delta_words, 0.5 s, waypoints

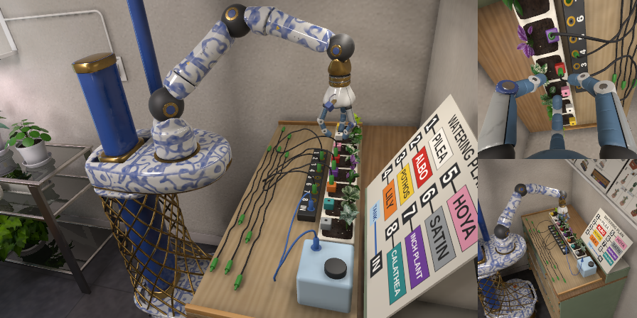R 252 486 956, 0 100 -2, -48 2 87, 40, tips 0 -29 147, 24 14 147, -24 14 147. Base. Camera 661, -6 50 87, 99 11 0

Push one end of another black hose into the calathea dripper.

R right 6 up 42 near 12 tipaway 0 open 7t500497500i504502500m496502500 B500500500
